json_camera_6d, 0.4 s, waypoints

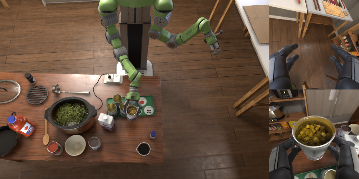R -19 162 1372, -9 99 7, -100 -9 5, 62, tips 19 -39 146, 18 39 147, -18 41 146, -18 -40 146. L 636 -305 1550, 61 64 47, -15 67 -72, 91, tips 18 54 146, 18 -53 147, -18 -54 147, -18 54 146. Base. Camera 1551, 1 -45 -90
{"right": {"position": [-0.019, 0.162, 1.372], "rotation": [-0.051, 0.061, -0.997, -0.995, -0.088, 0.045], "gripper": 0.062, "thumb": [0.019, -0.039, 0.146], "index": [0.018, 0.039, 0.147], "middle": [-0.018, 0.041, 0.146], "ring": [-0.018, -0.040, 0.146]}, "left": {"position": [0.636, -0.305, 1.550], "rotation": [0.780, -0.370, -0.504, -0.149, 0.673, -0.724], "gripper": 0.091, "thumb": [0.018, 0.054, 0.146], "index": [0.018, -0.053, 0.147], "middle": [-0.018, -0.054, 0.147], "ring": [-0.018, 0.054, 0.146]}, "base": [0.000, 0.000, 0.000]}

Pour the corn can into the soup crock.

{"right": {"position": [-0.114, 0.137, 1.342], "rotation": [-0.100, 0.051, -0.994, -0.978, -0.191, 0.088], "gripper": 0.047, "thumb": [0.019, -0.021, 0.143], "index": [0.018, 0.012, 0.141], "middle": [-0.018, 0.014, 0.141], "ring": [-0.018, -0.014, 0.141]}, "left": {"position": [0.637, -0.305, 1.550], "rotation": [0.780, -0.370, -0.504, -0.149, 0.673, -0.724], "gripper": 0.090, "thumb": [0.018, 0.054, 0.146], "index": [0.018, -0.053, 0.147], "middle": [-0.018, -0.054, 0.146], "ring": [-0.018, 0.053, 0.146]}, "base": [0.000, 0.000, 0.000]}
